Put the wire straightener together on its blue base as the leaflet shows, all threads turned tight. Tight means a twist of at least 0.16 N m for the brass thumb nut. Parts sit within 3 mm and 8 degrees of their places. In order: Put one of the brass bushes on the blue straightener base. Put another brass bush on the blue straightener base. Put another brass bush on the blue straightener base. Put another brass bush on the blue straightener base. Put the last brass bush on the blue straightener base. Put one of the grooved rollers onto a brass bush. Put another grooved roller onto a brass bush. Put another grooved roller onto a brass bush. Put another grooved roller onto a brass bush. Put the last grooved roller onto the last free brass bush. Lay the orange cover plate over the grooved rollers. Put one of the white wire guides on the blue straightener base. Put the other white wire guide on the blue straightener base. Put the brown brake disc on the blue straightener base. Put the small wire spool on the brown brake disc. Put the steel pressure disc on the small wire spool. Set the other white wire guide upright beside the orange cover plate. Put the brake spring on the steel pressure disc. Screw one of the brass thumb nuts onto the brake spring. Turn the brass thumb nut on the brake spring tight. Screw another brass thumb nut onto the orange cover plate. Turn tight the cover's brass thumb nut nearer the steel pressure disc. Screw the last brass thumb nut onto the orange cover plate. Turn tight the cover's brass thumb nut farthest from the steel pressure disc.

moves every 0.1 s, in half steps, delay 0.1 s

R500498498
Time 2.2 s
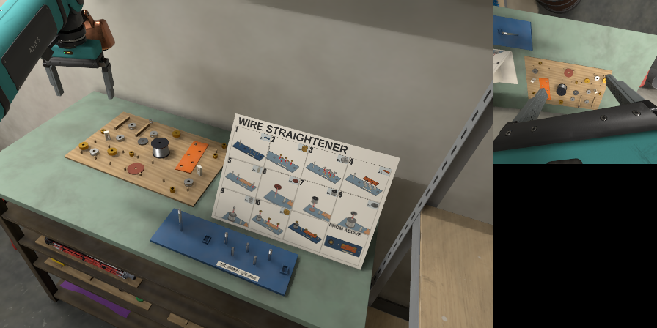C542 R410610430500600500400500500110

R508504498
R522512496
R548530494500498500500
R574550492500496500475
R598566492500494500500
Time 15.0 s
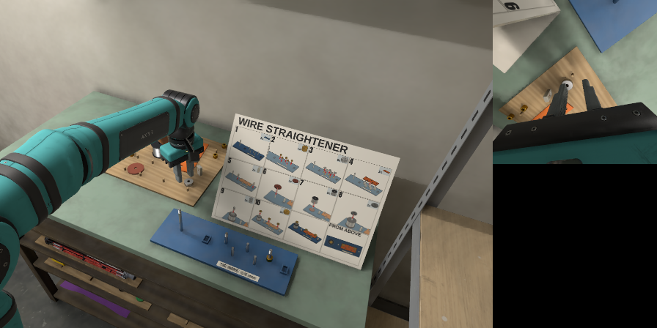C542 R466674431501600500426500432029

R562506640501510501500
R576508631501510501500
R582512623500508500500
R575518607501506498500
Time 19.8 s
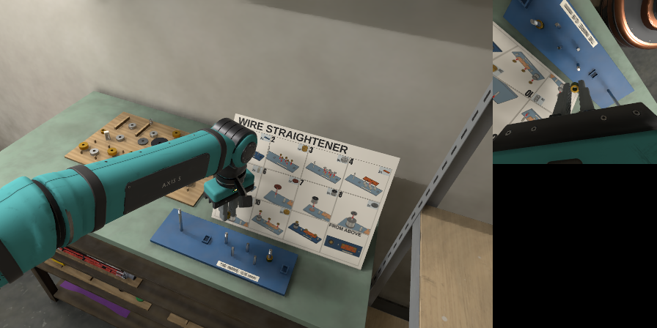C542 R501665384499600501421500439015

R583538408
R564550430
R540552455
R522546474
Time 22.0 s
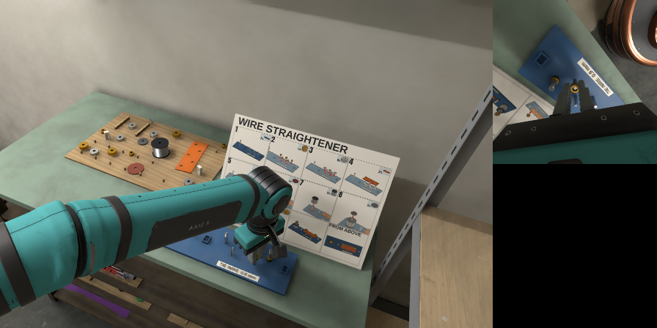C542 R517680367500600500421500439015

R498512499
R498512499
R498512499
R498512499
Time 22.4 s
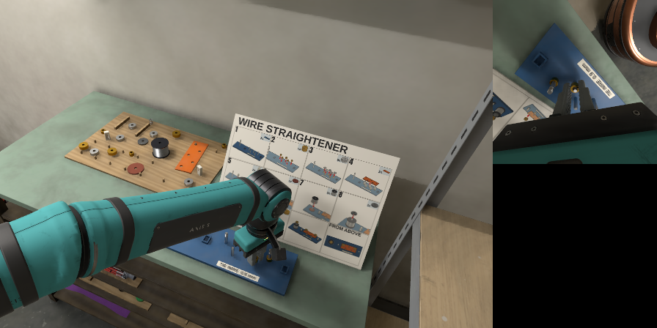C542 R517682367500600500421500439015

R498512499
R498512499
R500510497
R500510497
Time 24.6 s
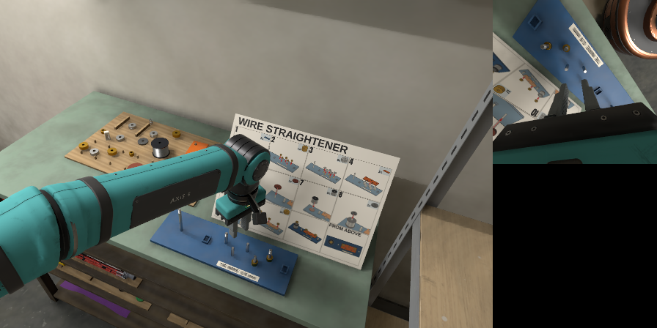C542 R504669381500600500423500436026

R391498615502492501503
R394500618502492501500
R396502619502492501500
R401502623501490501500
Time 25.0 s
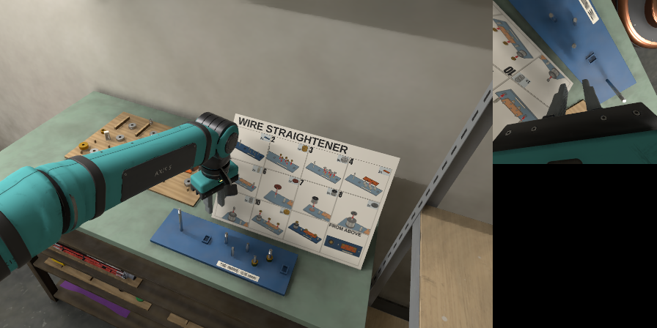C542 R489668398501600500426500433029

R404502626501490501500
R411502630501490501500
R419502636501490501500
R430502642501490501500
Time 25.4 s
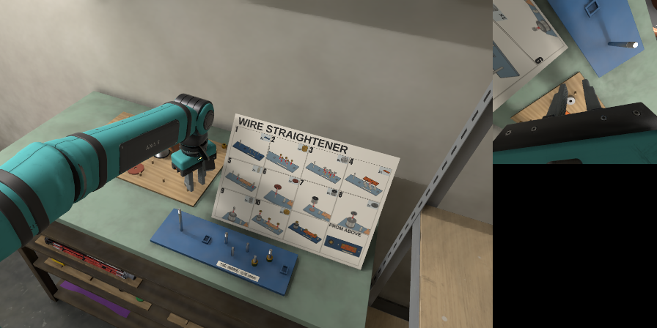C542 R474669418500600500429500430029

R445502647501490501500
R466502649501492501500
R490504652501492501500
R522504648501492501500
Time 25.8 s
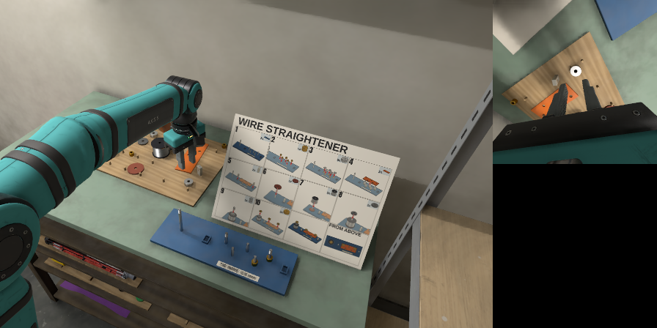C542 R467669440500600500433500426029

R551504640500490500500
R577504630501492499500
R593506620502492499500
R599514612502492499500
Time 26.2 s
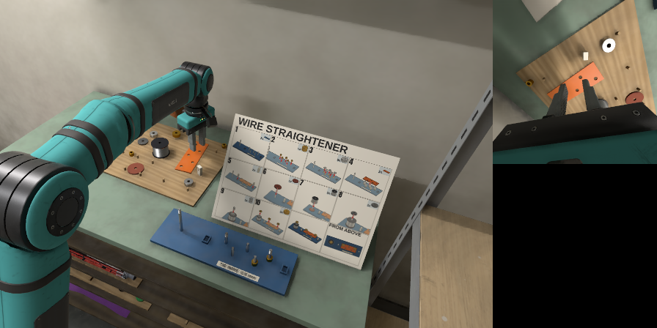C542 R474670462500600499436499423029

R596524605
R582538588502494499500
R564548569
R540548545502496499500
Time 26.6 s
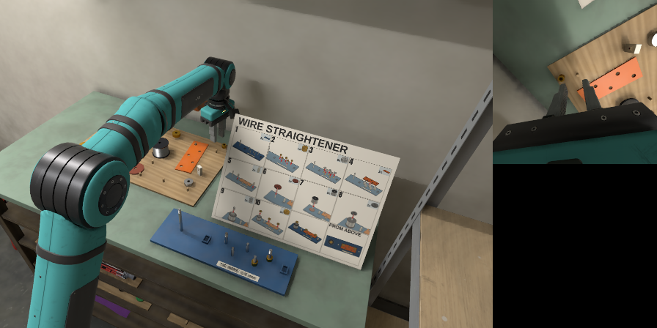C542 R488674478500600500439500421029

R522542526
R510528510
hold
hold
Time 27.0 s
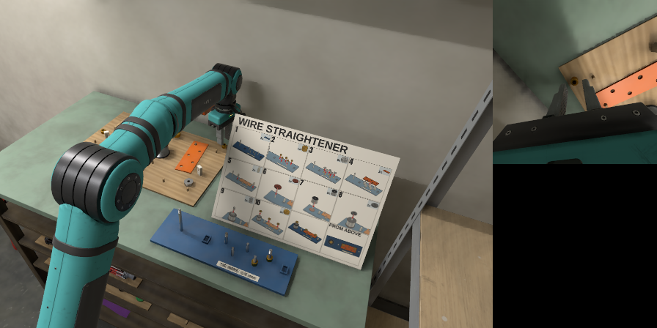C542 R492681482500600500440500420029

hold
hold
hold
R497512500
R497524500
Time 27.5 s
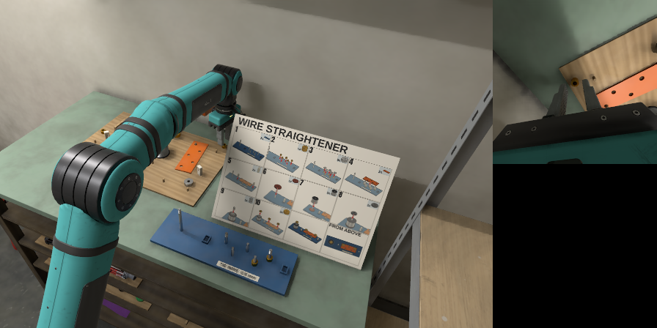C542 R493681482500600500440500420029

R497530500
R499526498
R499516498
hold
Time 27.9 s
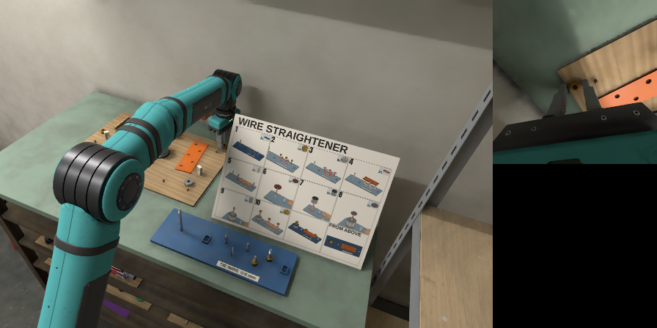C542 R492686482500600500440500420029

hold
hold
R499496498500500500479
hold
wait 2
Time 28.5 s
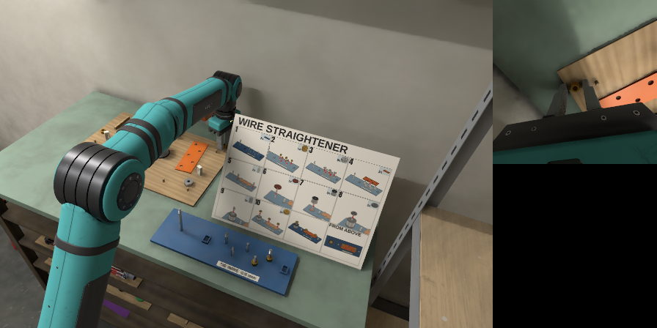C542 R493687482500600500440500420029

hold
hold
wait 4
R491478492
R481460482
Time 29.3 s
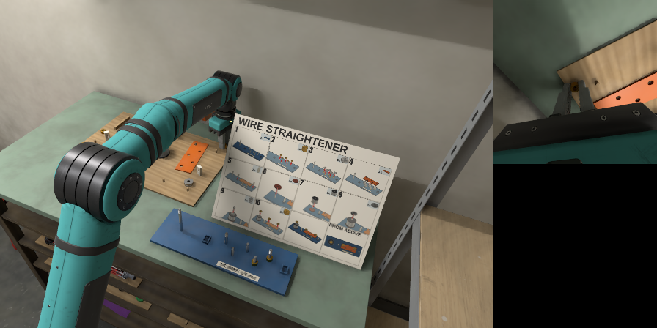C542 R493686482500600500440500420015

R456446458
R429446433
R408456411
R397468400
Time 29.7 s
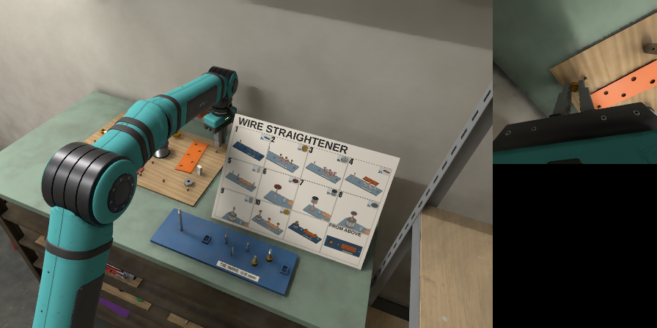C542 R488681478500600500440500420015

R395480394
R399486388
R410488377
R429488368
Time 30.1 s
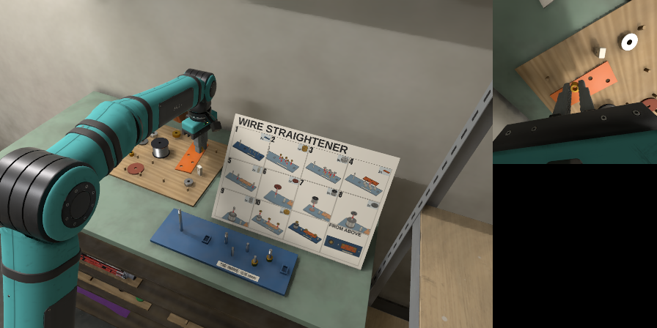C542 R472677462501600500440501420015

R456486358
R482486353
R514486352
R539486356
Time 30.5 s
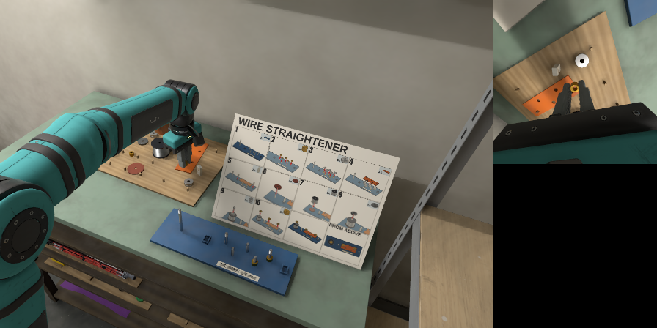C542 R464675442500600501440501420015

R559488363
R574488369
R586488375
R595488381
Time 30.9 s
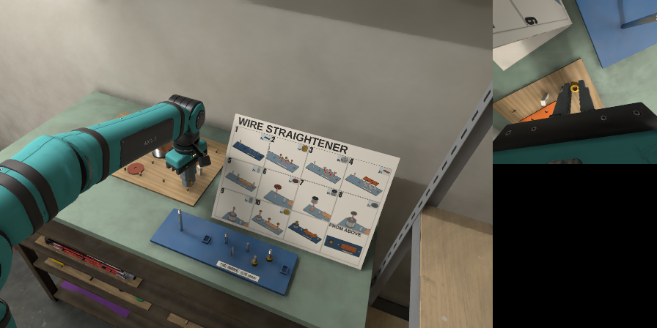C542 R471674421500600501440500420015

R602486386
R606488388
R607488389
R607490389
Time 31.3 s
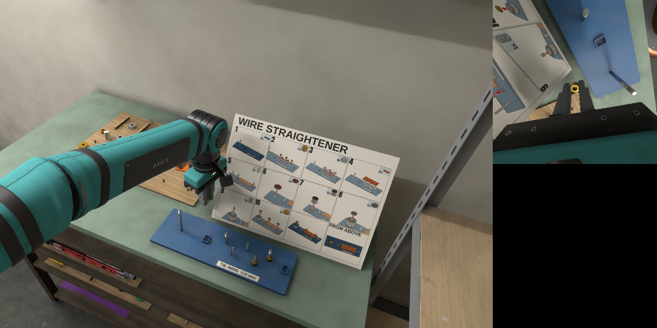C542 R486672403500600501440500420015

R605492390
R600498394
R588504408
R574512422
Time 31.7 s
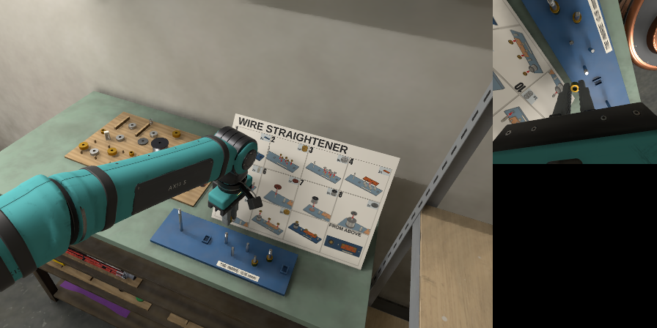C542 R502672387500600501440500420015

R553518445
R535520463
R518516481
R507508490
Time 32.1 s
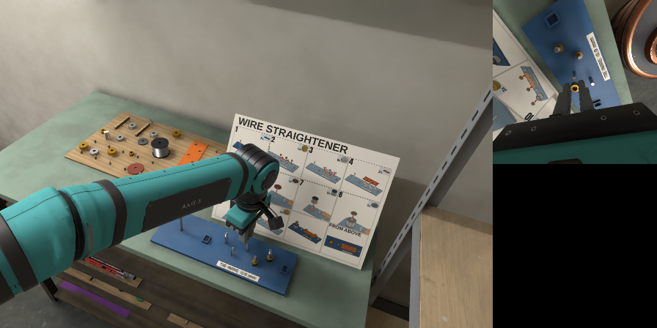C542 R512674377500600500440500420015

hold
hold
hold
hold
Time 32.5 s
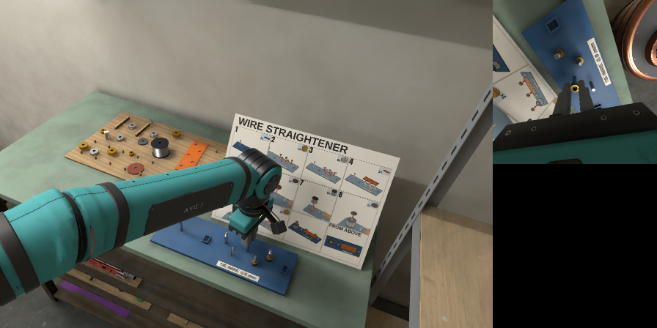C542 R513676376500600500440500420015

R499498498
R499500498
R499502498
R499506498
R499510498
R499512498
R499512498
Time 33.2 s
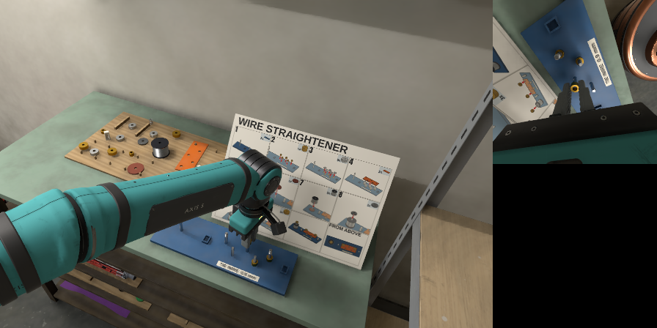C542 R513677376500600500440500420015

R499512498
R499512498
R499512498
R499512498
